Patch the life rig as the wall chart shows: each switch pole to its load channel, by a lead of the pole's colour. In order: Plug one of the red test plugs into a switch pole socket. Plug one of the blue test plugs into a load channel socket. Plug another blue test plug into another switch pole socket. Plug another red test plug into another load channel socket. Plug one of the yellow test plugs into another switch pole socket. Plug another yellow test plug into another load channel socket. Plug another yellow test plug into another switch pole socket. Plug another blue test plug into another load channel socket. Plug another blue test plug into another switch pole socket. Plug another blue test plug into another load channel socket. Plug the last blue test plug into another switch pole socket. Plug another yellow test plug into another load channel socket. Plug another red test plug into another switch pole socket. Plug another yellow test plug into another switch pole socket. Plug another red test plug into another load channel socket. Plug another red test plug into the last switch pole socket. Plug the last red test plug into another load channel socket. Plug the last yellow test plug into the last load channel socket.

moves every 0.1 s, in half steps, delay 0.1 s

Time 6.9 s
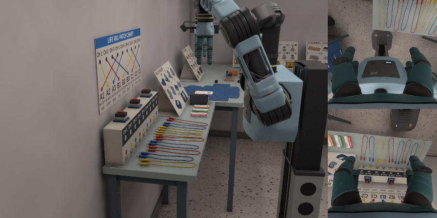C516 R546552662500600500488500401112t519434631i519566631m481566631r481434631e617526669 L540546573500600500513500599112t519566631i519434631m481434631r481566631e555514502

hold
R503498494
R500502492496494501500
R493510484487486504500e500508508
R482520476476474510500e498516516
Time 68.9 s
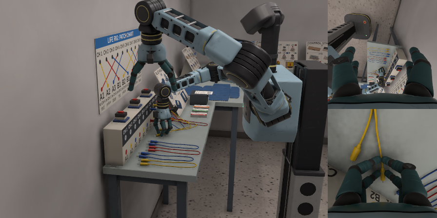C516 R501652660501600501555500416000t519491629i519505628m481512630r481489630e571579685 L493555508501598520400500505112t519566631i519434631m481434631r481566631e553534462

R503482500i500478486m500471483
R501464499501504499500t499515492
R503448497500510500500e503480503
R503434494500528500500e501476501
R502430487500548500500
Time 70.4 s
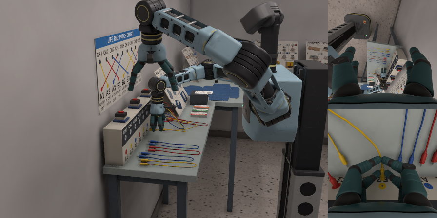C516 R494643647500600500478500402000t519491629i519505628m481511630r481489630e562576680 L493555508501598520400500505112t519566631i519434631m481434631r481566631e553533462

hold
R501498499
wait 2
R493500501
R487500504
R483500506
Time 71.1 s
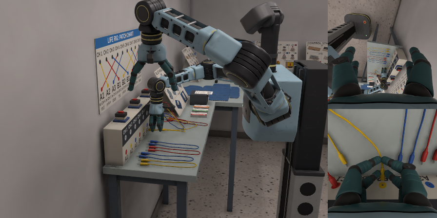C516 R493643647500600500478500402000t519491629i519505628m481511630r481489630e561576680 L493555508501598520400500505112t519566631i519434631m481434631r481566631e553533462

R483500506
R483500503
R483500503
R484498504
R483498506
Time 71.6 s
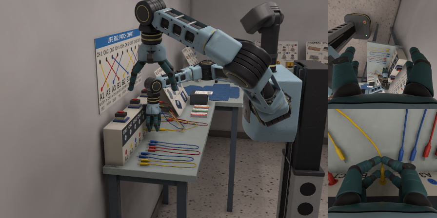C516 R489643648500600500478500402000t519491629i519505628m481511630r481489630e559576678 L493555508501598520400500505112t519566631i519434631m481434631r481566631e553533462

R482500504
R482502504
hold
R484500504
hold
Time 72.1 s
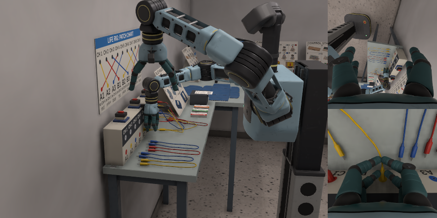C516 R487643648500600500478500402000t519491628i519505628m481511630r481489630e557577677 L494555507501598520400500505112t519566631i519434631m481434631r481566631e553533462

R491500503
hold
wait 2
R496500501500500500500t500513493i500481488m500474485r500525486
R500500500t500504498i500493496m500487494r500513494
Rt500494502i500508502m500502500r500498500
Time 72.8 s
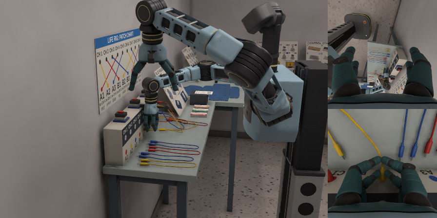C516 R487643648500600500478500402000t519491628i519505628m481511630r481489630e557577676 L494555507501598520400500505112t519566631i519434631m481434631r481566631e553533462

R500500500t500490502i500513503m500507501r500492501
Rt500489502i500515503m500508501r500492501
Rt500494501i500509502r500493501
Rt500499501m500503501r500497501
R507494499m500501500r500500501
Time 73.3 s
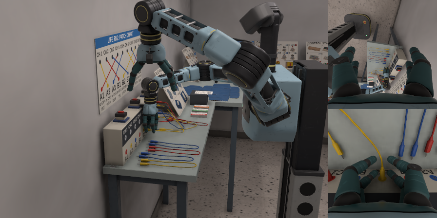C516 R486643648500600500478500402022t519481631i519519631m481519631r481480631e557577677 L493555508501598520400500505112t519566631i519434631m481434631r481566631e553533461

R510480499i500499500m500499500r500501500
R513464490m500499500
R520464458
R525474422500500497500e483488489
R528492391e468494476
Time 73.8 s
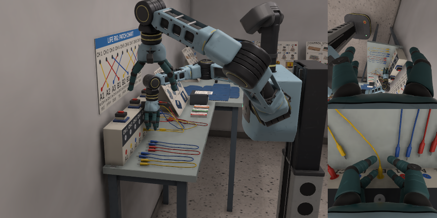C516 R489638643500600500479500402021t519481631i519518631m481519631r481481631e558575677 L493555508501598520400500505112t519566631i519434631m481434631r481566631e553533461

R528508383e464500469
R522530405500500497500i500501500e468510470
R516548436e478520477
R509552469e485520484
R506542489
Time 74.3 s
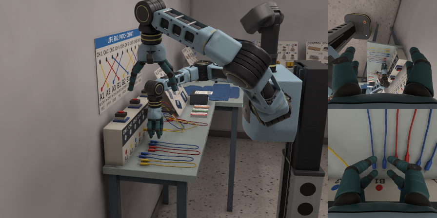C516 R493644625502600501478501402021t519481631i519519631m481519631r481481631e552577672 L493555507501598520400500505112t519566631i519434631m481434631r481566631e553533461

R504526499
R503510500
hold
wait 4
R503500503
hold
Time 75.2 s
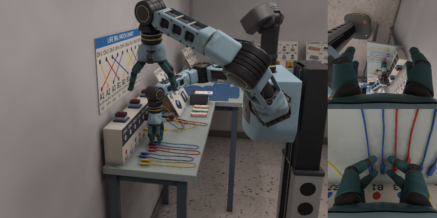C516 R493647625502600500478501402022t519481631i519519631m481519631r481481631e552578672 L493555508501598520400500505112t519566631i519434631m481434631r481566631e553534462

hold
hold
R501508499499502501500
R501518499
R501528499
R503530500
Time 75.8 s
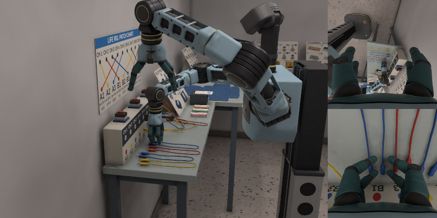C516 R493649625502600500478500403022t519481631i519519631m481519631r481481631e552579672 L493555508501598520400500505112t519566631i519434631m481434631r481566631e553534462

R503522500500502500500
R503512500
hold
hold
hold
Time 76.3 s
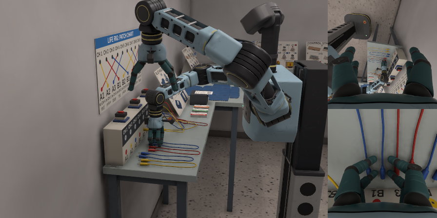C516 R493652625501600500477500403022t519481631i519519631m481518631r481481631e551580671 L494555507501598520400500505112t519566631i519434631m481434631r481566631e553534462

Rt500506500i500495500m500495500r500504500
hold
Rt500506500i500495500r500505500
Ri500496500m500496500r500504500
Rt500504498i500494498m500495498r500505498
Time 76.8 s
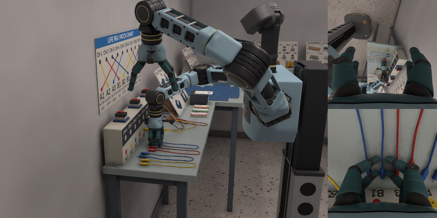C516 R493652625501600500477500403010t519488631i519514631m481514631r481485631e551580671 L493555507501598520400500505112t519566631i519434631m481434631r481566631e553534462

Rt500511495i500483493m500484493r500516493
R501498501t500518491i500475486m500474486r500525487
R501488501t500517491i500475485m500471484r500528484
R501470501
R503452500
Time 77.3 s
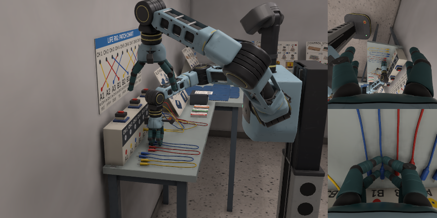C516 R493651625502600500477500403000t519493629i519506629m481511630r481489629e552580671 L493555508501598520400500505112t519566631i519434631m481434631r481566631e553534462

R504434513
R507420538
R508412568499498501500e538464533
R511416591e548468540
R509424595e546472536
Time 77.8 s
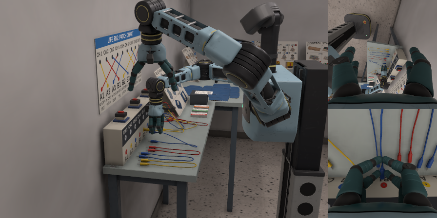C516 R494636634501600499477499403000t519493629i519506629m481510630r481489629e557574677 L493555507501598520400500505112t519566631i519434631m481434631r481566631e553533462

R506438586501500501500e538480527
R498454566
R490472544
R487484524
hold
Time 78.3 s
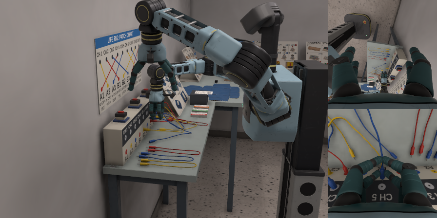C516 R493627647500600499477499403000t519494629i519505628m481510630r481489629e562571680 L493555508501598520400500505112t519566631i519434631m481434631r481566631e553534462

hold
hold
hold
hold
hold
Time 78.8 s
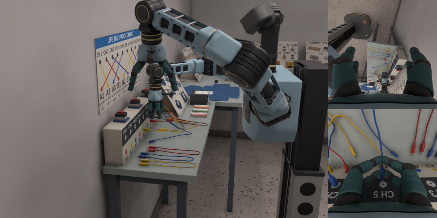C516 R493626647500600500477500403000t519494629i519505628m481510630r481489629e562571680 L493555508501598520400500505112t519566631i519434631m481434631r481566631e553534462

hold
hold
R493500499
R487500498
R483500500
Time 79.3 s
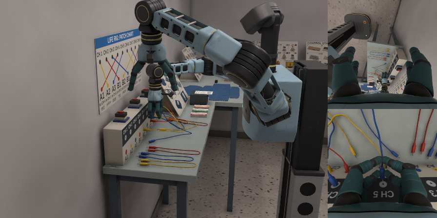C516 R491626647500600500477500403000t519494629i519505628m481510630r481489629e561571680 L493555508501598520400500505112t519566631i519434631m481434631r481566631e553534462

R482498501
R483498503
R484500504
R486500503
R484500504
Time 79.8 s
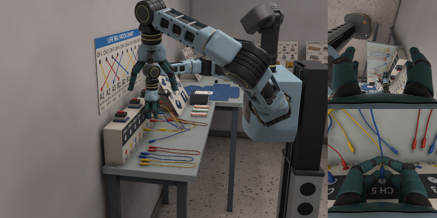C516 R488626648501600500477500403000t519494629i519505628m481510630r481489629e559571678 L494555508501598520400500505112t519566631i519434631m481434631r481566631e553534462

R482500504
R482502504
R483500506
R484500504
hold
